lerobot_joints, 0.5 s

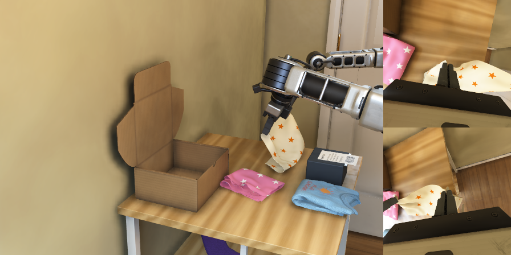R joints 92 44 -95 84 -90 59 24, 587 -190 135, 36 28 -89, 31 -94 -17, 2. L joints 101 10 -109 81 82 -68 90, 542 0 119, 37 0 -93, 25 -96 10, 2. Torso joints 359. Base. Camera -257 1237 652, 64 -69 -34, -74 -68 0
{"right_j1.pos": 91.6, "right_j2.pos": 44.2, "right_j3.pos": -94.8, "right_j4.pos": 83.9, "right_j5.pos": -89.5, "right_j6.pos": 59.2, "right_j7.pos": 24.1, "right_grip.pos": 2, "left_j1.pos": 101.1, "left_j2.pos": 9.5, "left_j3.pos": -109.2, "left_j4.pos": 81.1, "left_j5.pos": 82.4, "left_j6.pos": -67.7, "left_j7.pos": 90.3, "left_grip.pos": 2, "t1.pos": 359.4, "forward.pos": 0.0, "left.pos": 0.0, "turn_left.pos": 0.0}

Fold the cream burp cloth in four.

{"right_j1.pos": 95.1, "right_j2.pos": 45.6, "right_j3.pos": -93.0, "right_j4.pos": 87.7, "right_j5.pos": -91.6, "right_j6.pos": 58.7, "right_j7.pos": 28.4, "right_grip.pos": 0, "left_j1.pos": 108.4, "left_j2.pos": 13.0, "left_j3.pos": -109.5, "left_j4.pos": 91.1, "left_j5.pos": 77.6, "left_j6.pos": -70.6, "left_j7.pos": 99.9, "left_grip.pos": 2, "t1.pos": 359.9, "forward.pos": 0.0, "left.pos": 0.1, "turn_left.pos": 0.0}
